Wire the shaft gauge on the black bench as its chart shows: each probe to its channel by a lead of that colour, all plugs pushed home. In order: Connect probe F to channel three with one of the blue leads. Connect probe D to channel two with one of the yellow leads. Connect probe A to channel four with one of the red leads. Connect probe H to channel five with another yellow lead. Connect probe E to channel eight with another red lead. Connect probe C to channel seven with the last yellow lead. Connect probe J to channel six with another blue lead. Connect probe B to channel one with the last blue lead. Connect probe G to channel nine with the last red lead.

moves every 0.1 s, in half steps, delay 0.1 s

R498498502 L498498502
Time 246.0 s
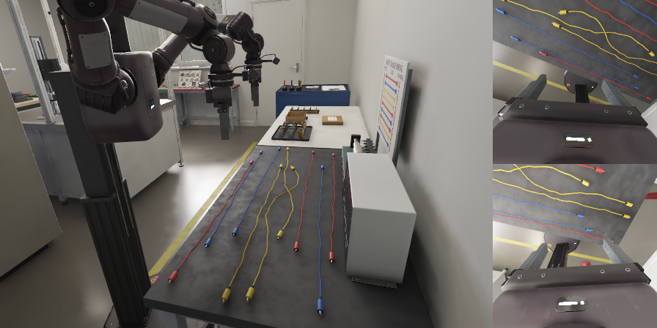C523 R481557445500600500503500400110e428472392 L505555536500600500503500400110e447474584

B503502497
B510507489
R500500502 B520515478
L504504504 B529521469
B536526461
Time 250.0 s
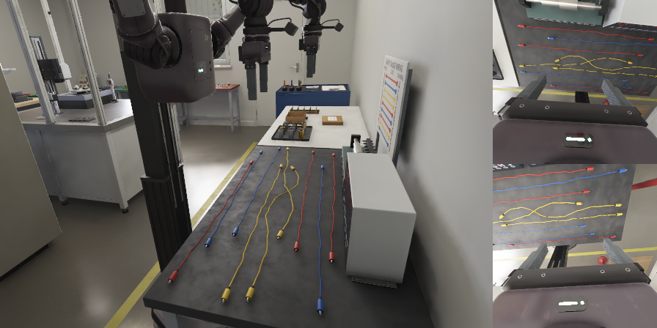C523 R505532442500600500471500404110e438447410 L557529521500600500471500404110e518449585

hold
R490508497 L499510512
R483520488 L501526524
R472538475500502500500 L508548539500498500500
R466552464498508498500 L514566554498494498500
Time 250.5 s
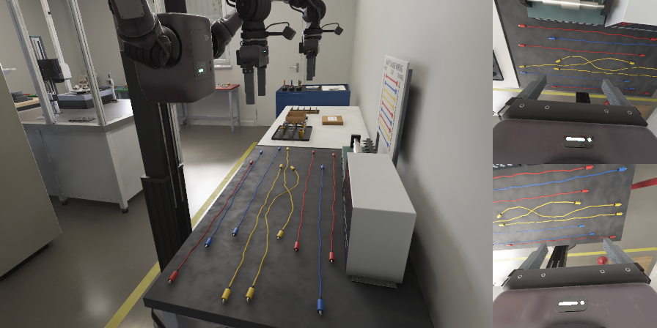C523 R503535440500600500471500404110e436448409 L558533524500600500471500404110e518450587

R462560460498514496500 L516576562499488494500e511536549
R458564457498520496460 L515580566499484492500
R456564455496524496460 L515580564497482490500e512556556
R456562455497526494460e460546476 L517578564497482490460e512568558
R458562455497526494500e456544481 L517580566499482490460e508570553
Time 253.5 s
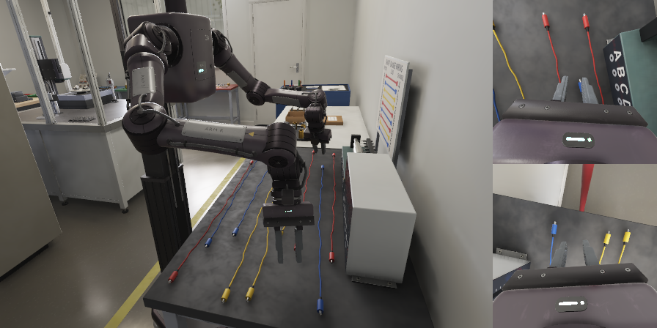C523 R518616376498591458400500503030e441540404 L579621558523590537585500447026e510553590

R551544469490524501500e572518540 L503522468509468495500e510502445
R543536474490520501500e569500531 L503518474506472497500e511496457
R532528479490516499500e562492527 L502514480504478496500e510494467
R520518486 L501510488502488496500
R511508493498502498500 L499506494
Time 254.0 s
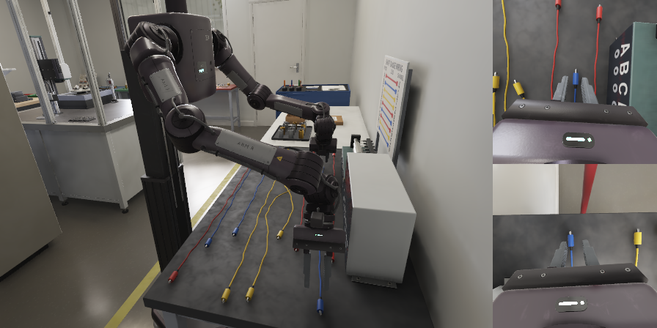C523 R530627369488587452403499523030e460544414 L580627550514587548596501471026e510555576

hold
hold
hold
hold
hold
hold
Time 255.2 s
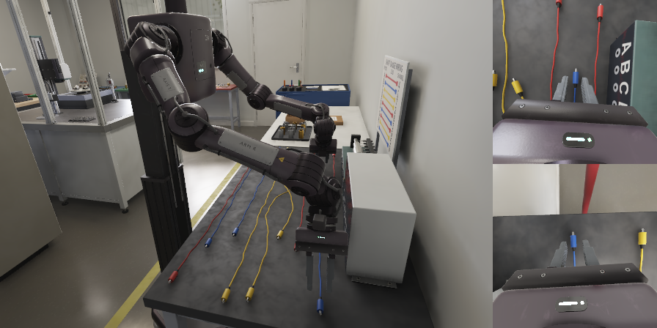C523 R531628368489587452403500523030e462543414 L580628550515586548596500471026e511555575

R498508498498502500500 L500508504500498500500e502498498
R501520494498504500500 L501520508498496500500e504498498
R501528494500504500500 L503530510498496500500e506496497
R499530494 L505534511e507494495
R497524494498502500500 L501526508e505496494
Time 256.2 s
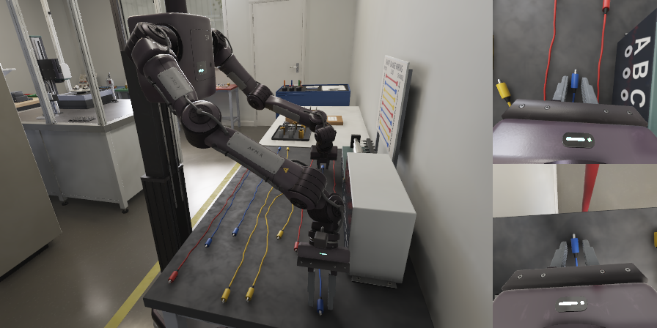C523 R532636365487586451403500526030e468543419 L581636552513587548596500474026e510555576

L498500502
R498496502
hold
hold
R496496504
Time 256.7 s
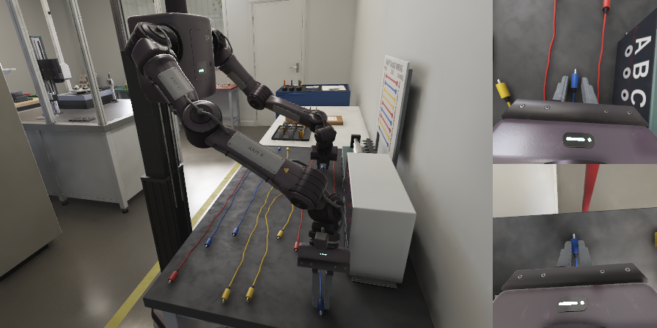C523 R532636365487586451403500526013e469543419 L581636552513587548596500474026e511555576

hold
hold
hold
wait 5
R495496506
hold
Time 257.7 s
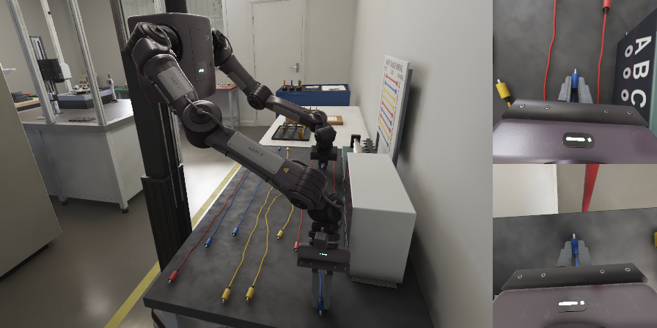C523 R532636365487586451403500526013e468543419 L581636552513587548596500474013e511555576

hold
hold
R498486504500498498500 L498488502
R497474506500496498500 L498476502500504500500
R499460512500488500500 L496462500500514500500e484510516
R501450524500478500500 L494452495500522500500e482514522
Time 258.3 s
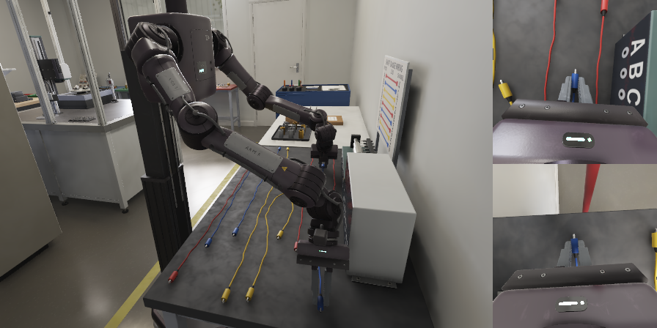C523 R532634365488586451403501524013e465543417 L581634552514587548596500472013e510556577

R506454543500470500500 L493456489500530500500e490506519
R512466560500466502500 L494466483500534500500
R520480579500466502500 L495480475500536500500
R523492591500466500500 L495494471500536500500
R524498597500466500500e498506504 L493498469500536500500
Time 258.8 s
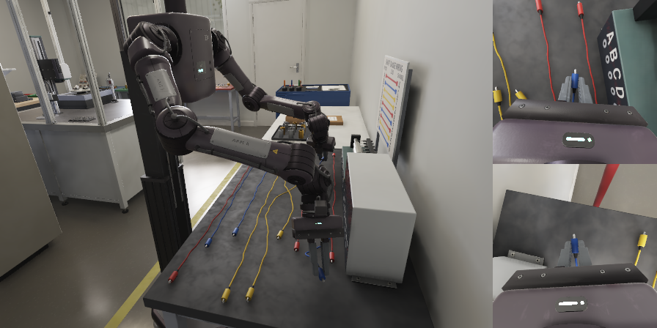C523 R535624379502586449400500496013e455544412 L580624547527587542584500446013e505558583

R524498597500466500500e506502505 L491498469500536500500
R524496597502464500500e507504507 L491498469498536500500
R524498599502464500500e511506509 L493498469498536500500
R524498599500466500500e515504512 L493498467500536500500
R526498599500466500500e519504514 L493498467500536500500
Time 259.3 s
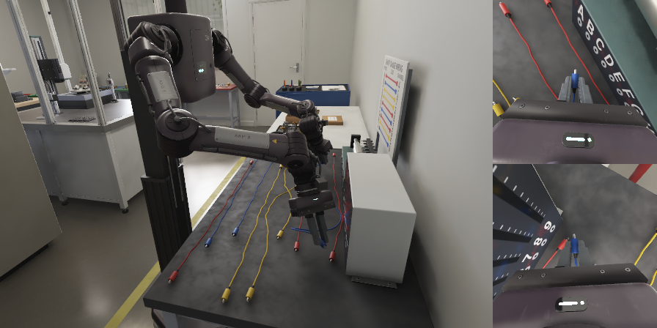C523 R542624406519586453407500463013e454546413 L579624538540587530560500420013e508556589

R526498597500464500500e523502512 L493498467498536500500
R524496597500464500500e525500513 L491500467500538500500
R524496597500466500500e526500517 L493498469500536500500
R524498595502466498500e528498517 L493496469500536500500
R521498589502464498500e529494513 L491498471500536500500
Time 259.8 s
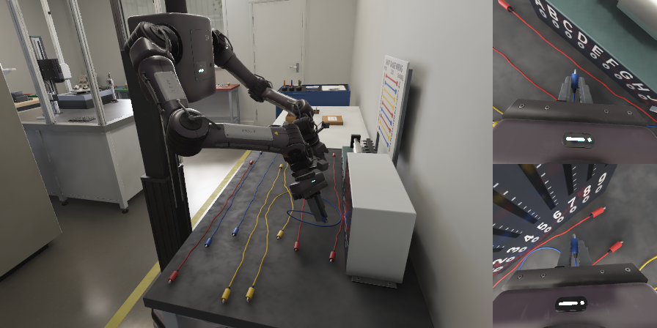C523 R549624433533586462425500434013e460547416 L577624528548586514528500404013e512550593

R518498576500464500500 L493498473498536500500
R518500560500464500500 L498500478498538500500
R518504542500466500500 L504504482500536500500
R522508522500466500500 L512508485500536500500
R523512508500466498500 L517512490500534500500
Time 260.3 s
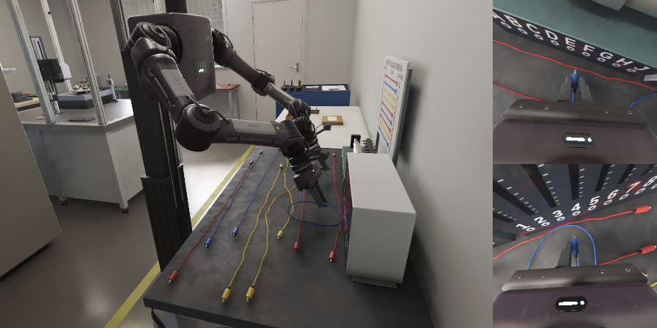C523 R555624452544586475451500413013e466544418 L577625522550586496493500400013e516544597

R520514498502474500500 L519512492500526500500
R515510495502482500500 L515510494500518500500e513488491
R508504497 L508506497500510500500
R504502496 L506500499
L500500500
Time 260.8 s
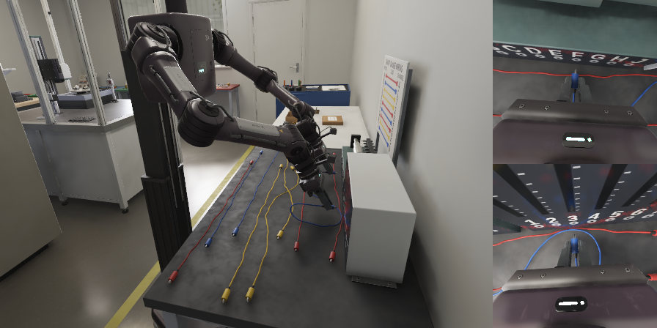C523 R561628452548587486471500404013e468541417 L582628519548587486471500404013e519540598

hold
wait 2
R498500500
R498502498
L498498498
hold
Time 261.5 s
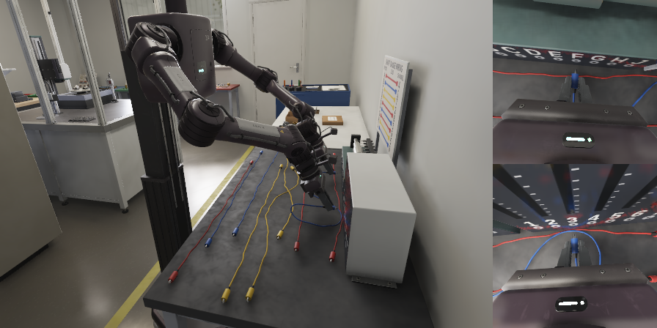C523 R562628452548586486471501404013e468542417 L582628519548587486471500404013e519540597

L498498500
hold
R498498500
R506498499 L504498500
R515496495 L512498499
R517496494 L516498498
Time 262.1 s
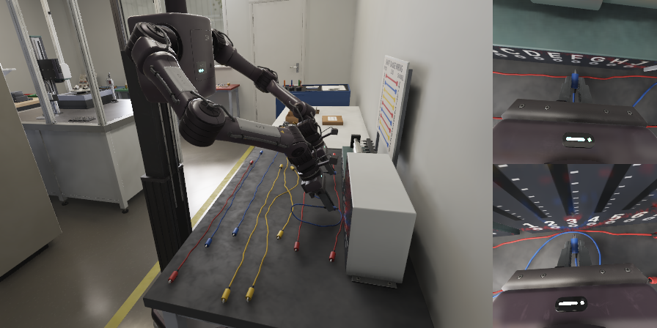C523 R563628452548586486471501404013e468542417 L583628519548587486471500404013e519540597

R517498494 L517498496
R517498494e521494512 L517498494
R519496496 L517496494
R521496494 L521498494
R525496493 L527498493
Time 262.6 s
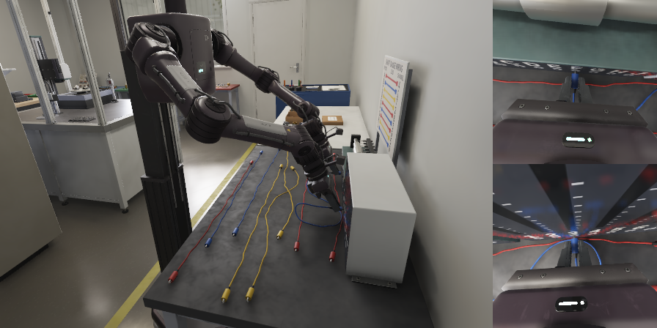C523 R567628450547587486471500404013e472541420 L587628518547587486471500404013e520540593

R525496493 L525498493
R525498493 L525498493
L519498494
hold
hold
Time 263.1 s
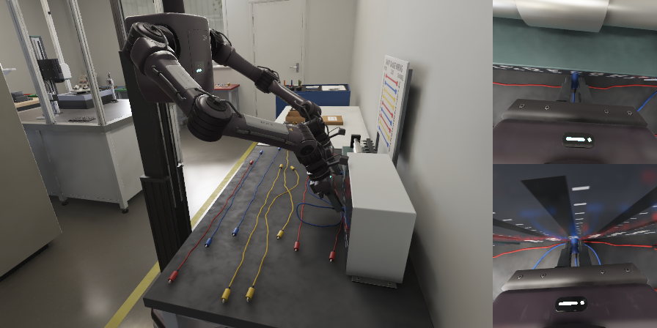C523 R568628450547587486471500404013e474541422 L588628517547587486471501404013e521541590

R510496497 L510498497
R504496498 L504498498
R500496500 L498498500
R496496500 L496498502
hold
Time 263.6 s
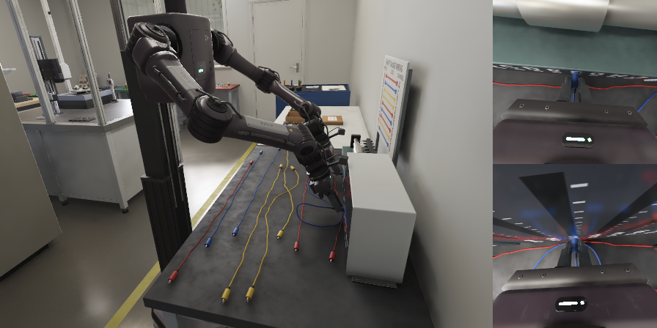C523 R568628450547587486471500404013e473541421 L588628517547587486471500404013e521541592

hold
R498496500498500498511 L496498502498500498511
hold
L496498502500500500500
hold
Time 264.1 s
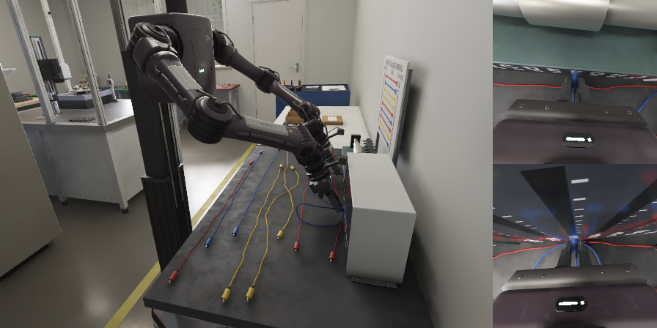C523 R568628450548587486471500404013e472541420 L588628517548586485471500404013e520541593

hold
hold
hold
hold
hold
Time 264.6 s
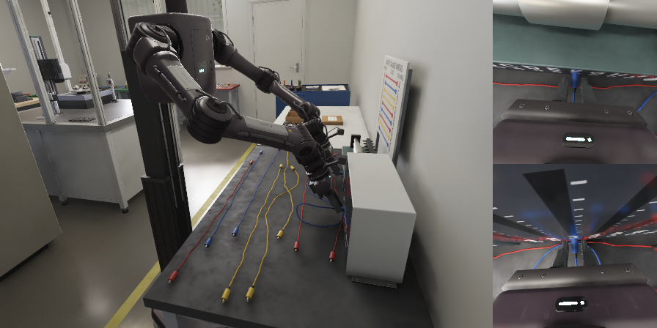C523 R568628450548586485471500404024e472541420 L588628518548586485471500404024e520541593

hold
hold
hold
hold
R492490501 L494488501
R486480503 L488480503500498500500
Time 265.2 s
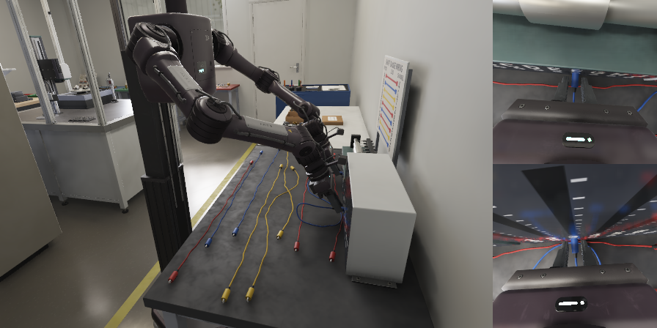C523 R568628450548586485471500404024e472541420 L588628518548586485471500404024e520541593

R477468504500506500500 L479468508500492500500
R470462501500512500503 L471462511500486500503e499494512
R465466490500518500500 L472468513500476500500
R462476480500524500500 L474478513498468502500
R457488465500526500500e481502488 L474490515498466502500
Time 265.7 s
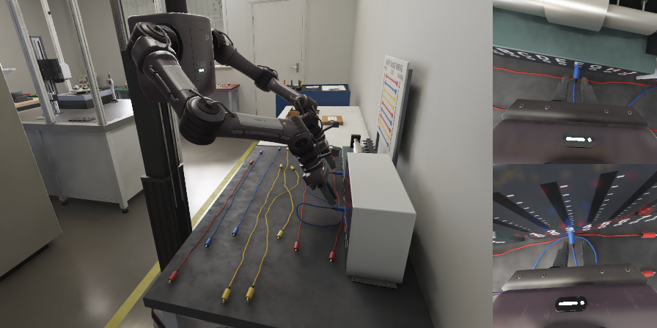C523 R562620450547586482463500407024e468540416 L583620520549586491482499402027e519540597

R454496455500528500500e477502486 L476496520500464502500
R451498447500528500500e470504483 L473500523500464502500
R445500446500528500500e466504482 L471498525498464502500
R445498446500528500500e465502484 L469498525498464502500
R445498446500526500500e465502486 L469500525500464502500
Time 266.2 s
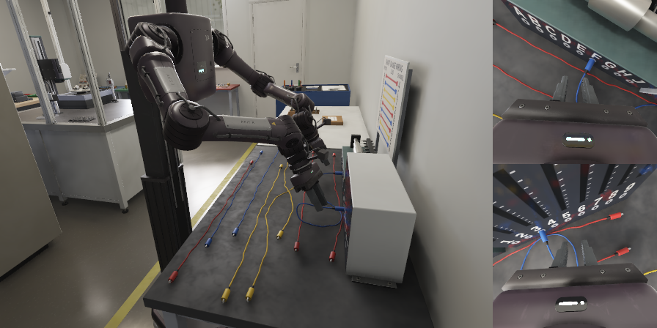C523 R549619437541586470440501420027e459541411 L576619526548587506517497401027e515546596

R445500446500526502500e467502487 L471500525500464502500
R445500446500528502500e471500487 L471500525500464502500
R447498446500528500500 L471498523498464502500e451548473
R446498444498528500500 L471498525498464502500e438552473
R445498446500528500500 L471500527500464502500e443542472
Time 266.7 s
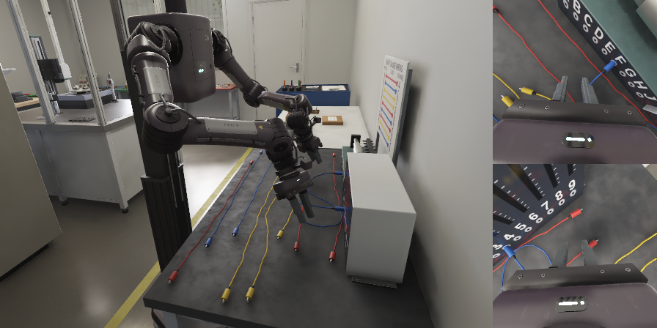C523 R534619421531587461421501439027e448541406 L568619532542589520550496413027e504557591

R445500446500528500500 L471498525500464500500e455532471
R445500446500528500500 L471498525500464500500e458526476
R447498446500528500500e464510500 L473500527500464502500e459522484
R447498446500526502500e457520510 L471500527500464502500
R445500448500526502500e457520512 L471498527498464500500
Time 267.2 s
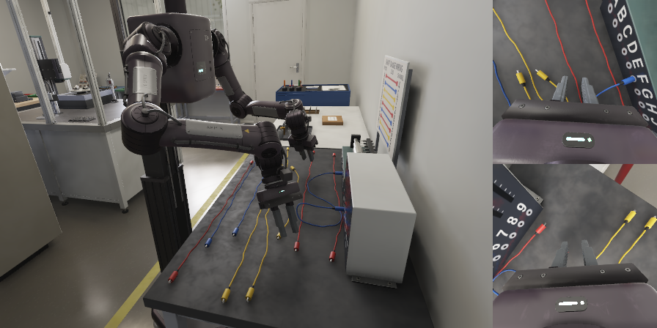C523 R520619406520587454407501462027e438540403 L561619539530590532577497436027e489567585

R445500448498528500500e461518512 L471498525498464500500
R445504448498528500500e463518512 L471500525500464502500e474510495
R447510446498528500500e464518514 L471500527500464502500e476508501
R449514448500528500500e466518517 L473500527498464502500e480506500
R450514455500528500500e472520521 L475504524498464502500e484504498
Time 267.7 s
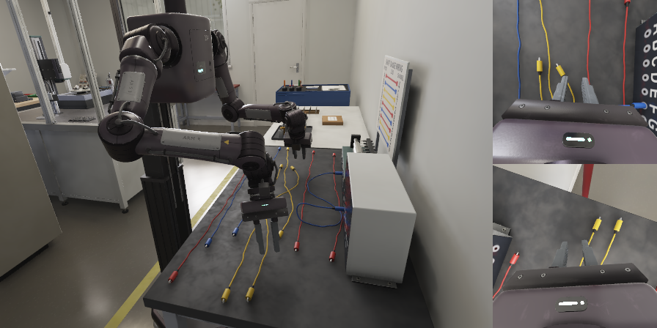C523 R505620390507586450401501488027e425545406 L553619546516590540594498467027e480570583

R456514459498528500500e479524524 L478510522498464502500e490502501
R465516468498526500500e487526527 L482520516500466502500
R474516477500526500500e499530530 L487528513500466500500
R485514486500526502500e511534533 L491528509498464500500
R493512493498524502500e515532534 L495524508498468502500
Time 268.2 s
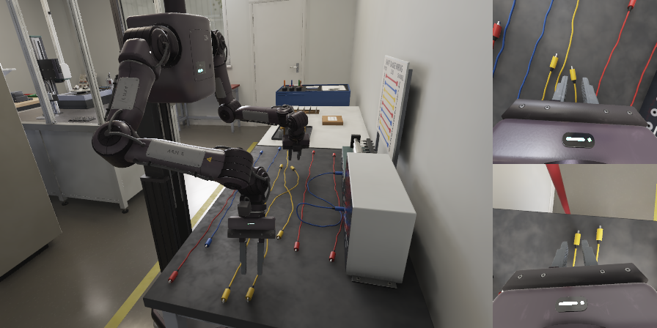C523 R494625379493587451401500514027e420551413 L547624551501591541600499501027e477571583

R496508500498518500500e512522523 L500516504498478502500
R498504504500510500500e507512513 L498510502500488500500
R498498502e506506505 L498504502500494500500
hold
hold
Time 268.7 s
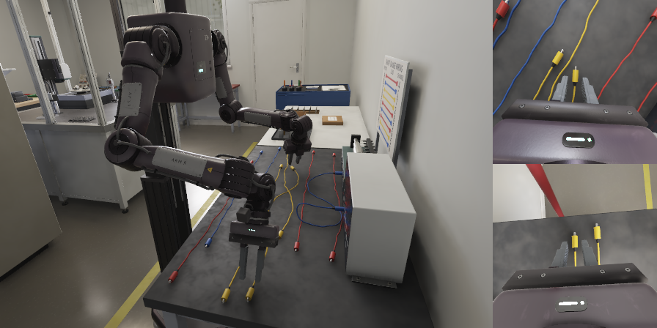C523 R493628378485587452404499528027e422557419 L547628551492591540598500520027e478571580

hold
hold
L498500504
R500496504
R502496504
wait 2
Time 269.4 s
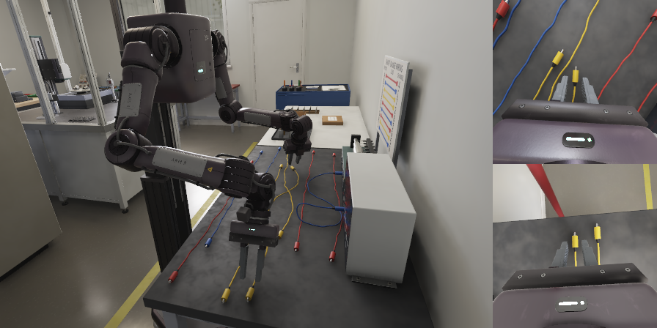C523 R493627378486587452404500528027e422557419 L547628551492591540598500520027e477571580

hold
R496510500500504498500 L500510504500498498500e507496509
R494522497500508498500e502500500 L499522508e509496513
R495530493498508500500e506500499 L499530512500498500500e509496511
R497532494498506500500 L499532512500498500500
R497524494 L499524510
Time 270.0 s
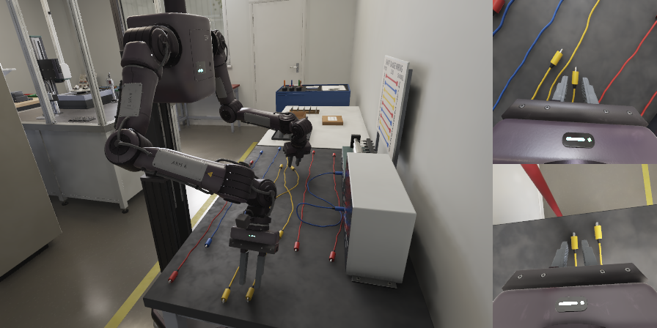C523 R493632377484587453405500533027e422557419 L547633552491591540598500521027e478571582

R496516498 L500514504
L498506504
hold
hold
R498498504500500500473 L500498502500500500473
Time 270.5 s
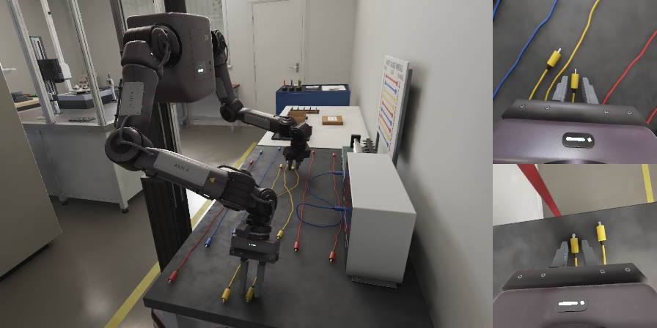C523 R493636376483586452406501534027e423556417 L547637554491591540598500522027e479570583

hold
R500498502
L498500502
hold
hold
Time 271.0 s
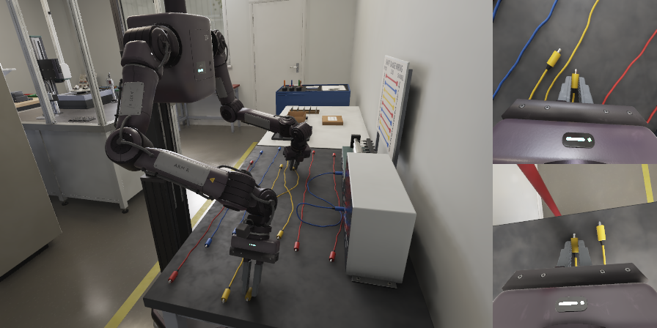C523 R493636376483586452406500534013e423556417 L547636554491591540598500522013e479570583

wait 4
L500500504
hold
hold
hold
R498484502 L500486504
R500468504500496500500 L500472504500502500500
R503452510500490500500 L500454502500512500500
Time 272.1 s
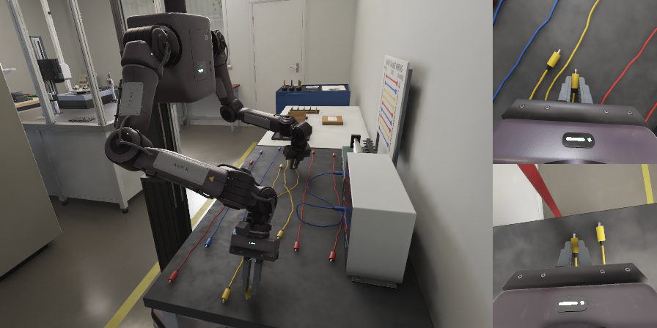C523 R493634376484586452406501533013e423556417 L547634554492591540598500522013e479570583

R508442517500484500500 L502442498500522500500
R517446528500478500500 L508446499500530500500
R526460539500474500500 L514460497500534500500
R537476552500472502500 L521478494500534500500
R544488561500472502500e521500494 L523490490500534500500
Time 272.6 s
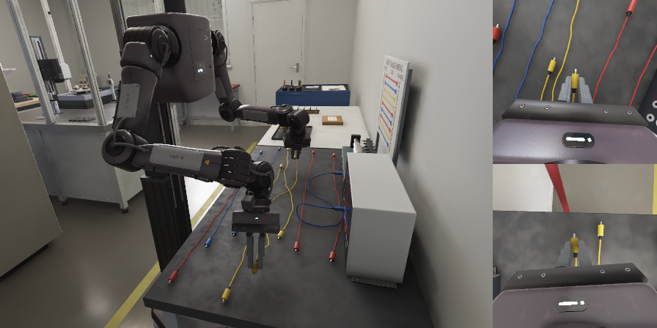C523 R498622383494587450401501514013e419558421 L550622553502591541600499496013e477570586

R548494563500474500500 L525498491500536500500
R546498563500474500500 L525498493500536500500
R545498565500474498500 L523498492500534500500
R545498565500472498500 L521498490498534500500
R547498565500472500500 L523500490498534500500
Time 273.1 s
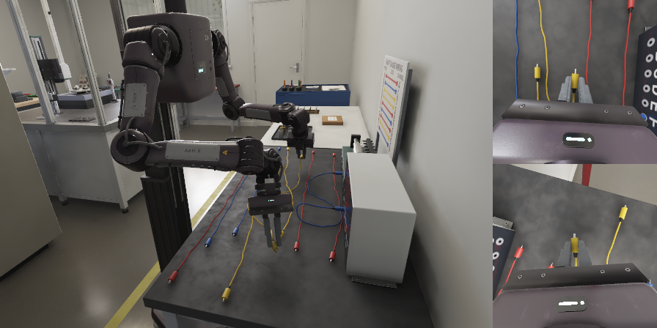C523 R511621401506586450401500488013e425558419 L557621550515591538593500463013e481569588

R547498565500472500500 L523500490500536500500
R545498565502472500500 L523500490500536500500
R546498563502472500500e543494494 L523498490498534500500
R547498565500474498500 L523498490498534500500
R546498563500474498500 L523498490500534500500
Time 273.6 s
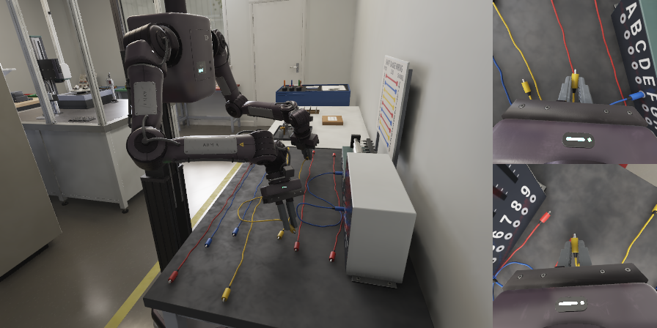C523 R525621418519586454408500462013e434556418 L564621547527591530575499434013e485567591

R545498565500472500500 L523498490500534500500
R545496565500472500500 L523498490500536500500e527486509
R546498563500472500500 L523498492500536500500e531484511
R547498565500472500500 L523498490500534500500
R546498563502474500500 L523500490500534500500
